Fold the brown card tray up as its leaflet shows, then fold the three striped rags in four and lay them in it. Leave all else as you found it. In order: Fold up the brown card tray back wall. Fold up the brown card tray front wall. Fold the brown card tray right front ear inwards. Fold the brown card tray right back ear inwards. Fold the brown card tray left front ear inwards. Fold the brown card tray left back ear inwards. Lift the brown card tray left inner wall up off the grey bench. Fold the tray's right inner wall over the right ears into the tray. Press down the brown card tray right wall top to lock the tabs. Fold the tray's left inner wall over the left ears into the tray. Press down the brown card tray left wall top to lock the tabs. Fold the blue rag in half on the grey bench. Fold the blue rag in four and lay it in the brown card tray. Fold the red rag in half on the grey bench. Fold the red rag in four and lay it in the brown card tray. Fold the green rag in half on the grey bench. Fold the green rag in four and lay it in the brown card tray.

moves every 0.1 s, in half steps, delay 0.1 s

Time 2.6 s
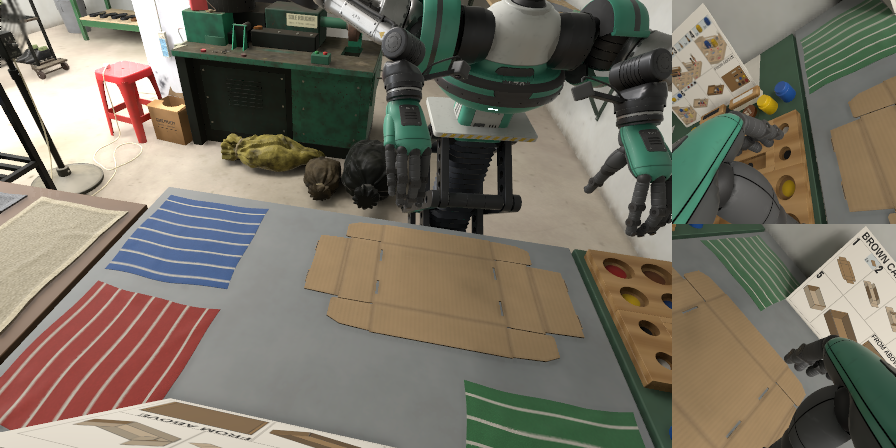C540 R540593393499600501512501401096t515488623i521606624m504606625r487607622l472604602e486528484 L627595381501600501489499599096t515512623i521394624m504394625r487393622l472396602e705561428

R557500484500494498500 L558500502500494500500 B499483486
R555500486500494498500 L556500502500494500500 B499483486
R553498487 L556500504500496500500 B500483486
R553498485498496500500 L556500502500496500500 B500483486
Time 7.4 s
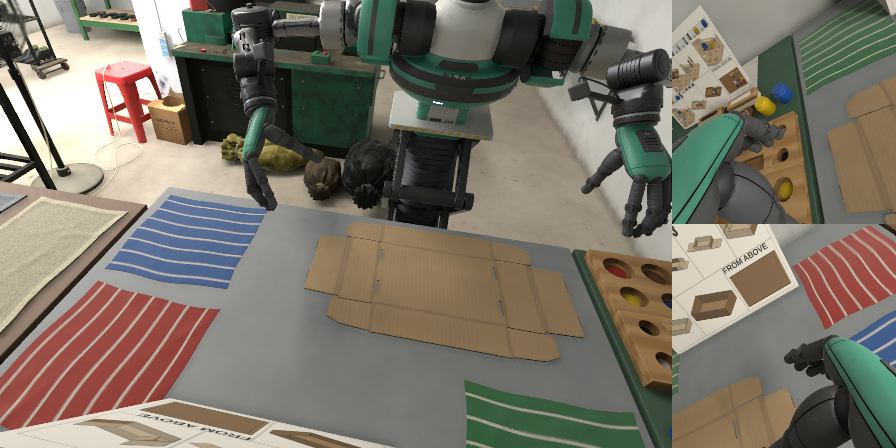C540 R489594388574558466438537431096t515488623i521606624m504606625r487607622l472604602e454561508 L625595380500600501489499599096t515512623i521394624m504394625r487393622l472396602e697558446

R554562437509472521500e529576400
R574556437510468525500e537558392
R586544440510466527500e543538389
R594532442508464531500e549522389
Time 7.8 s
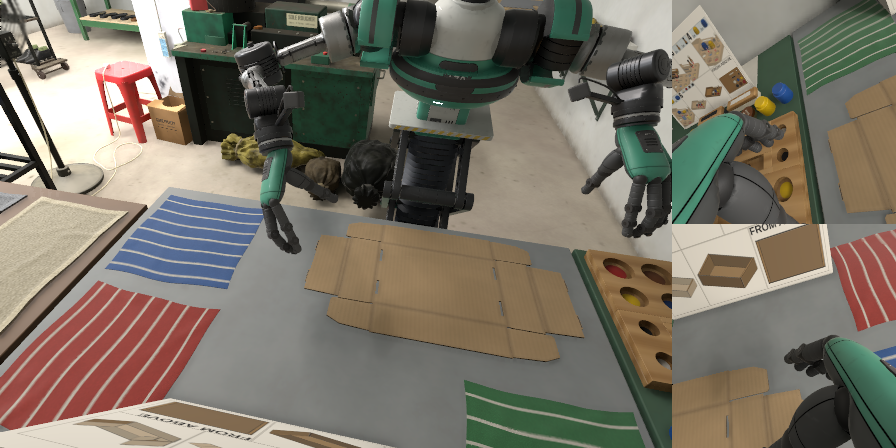C540 R501607376570570485449535421096t515488623i521606624m504606625r487607622l472604602e459577488 L625595380501600501489499599096t515512623i521394624m504394625r487393622l472396602e697558446

R598522446508462535500e553508391
R595510452506462536500e557496396
R589500460505464538500e558484406
R580492465503468540500e560476416
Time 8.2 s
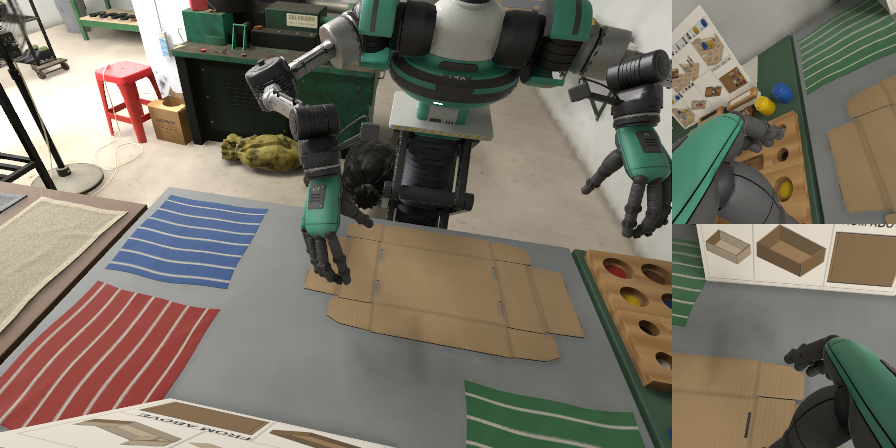C540 R522612366550586508466528410096t515488623i521606624m504606625r487607622l472604602e473578461 L625595380501600501489499599096t515512623i521394624m504394625r487393622l472396602e697558446

R572484471501470540500e559470426
R564480476499474538500e556468436
R553478479500478534500e552468447
R543478483500482532500e547470457
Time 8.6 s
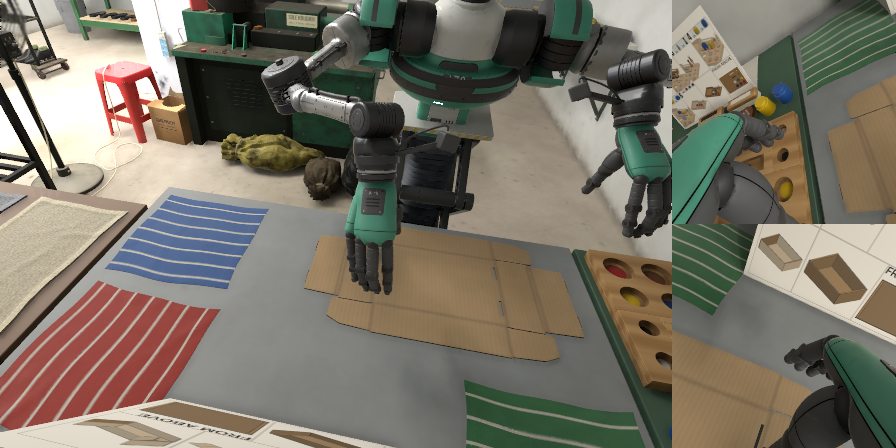C540 R534609361523596516477522405096t515488623i521606624m504606625r487607622l472604602e484572448 L625595380501600501489499599096t515512623i521394624m504394625r487393622l472396602e697558446

R535478486498484528500e540472465
R527480490499488522500e532476474
R518486493499492516500
R510490497499494510500
